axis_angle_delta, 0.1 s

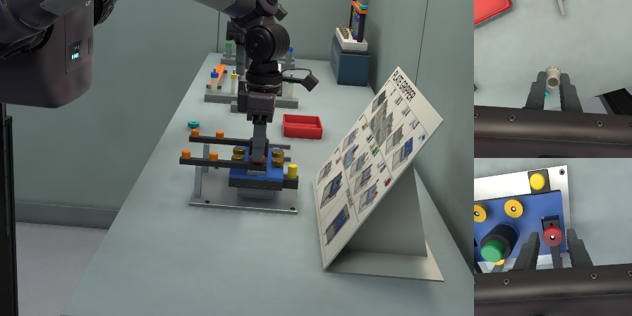R 534 -120 111, 0 0 -100, 4 -100 0, 36. L 442 305 182, 0 0 -100, -35 -94 0, 17. Base. Camera 653 -1411 525, -12 94 -32, 99 14 6

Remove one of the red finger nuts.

right position: -0.1 0.1 -1.1; rotation: 0.13 -0.99 -0.09 0.2
left position: -0.1 0.0 0.0; rotation: 0.11 -0.99 0.07 0.1; gripper: 0.0
